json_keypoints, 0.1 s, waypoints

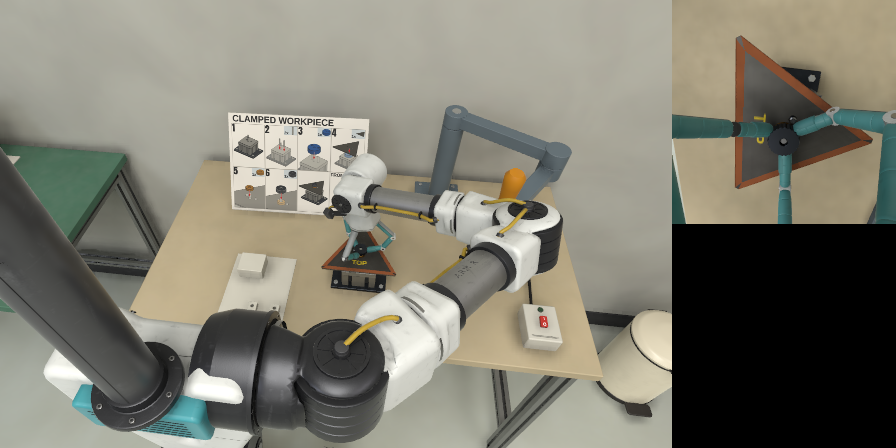R 534 -198 85, 0 1 -100, 92 -40 0, 27, tips 0 -20 166, 18 8 166, -17 11 166. Base. Camera -166 -232 1016, 65 9 -75, 13 -99 -1
{"arm": {"points": [534.4, -198.5, 204.6, 512.8, -188.5, 84.7, 555.5, -207.2, 84.5], "thumb": [0.0, -19.8, 165.7], "index": [17.6, 8.0, 165.9], "middle": [-16.7, 11.1, 165.8]}, "base": [0.0, 0.0, 0.000]}

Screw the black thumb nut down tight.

{"arm": {"points": [534.4, -198.5, 214.6, 519.4, -191.2, 94.7, 548.8, -204.5, 94.6], "thumb": [0.0, -17.9, 164.7], "index": [13.8, 7.5, 165.4], "middle": [-14.2, 7.6, 165.4]}, "base": [-0.6, -0.1, 0.000]}
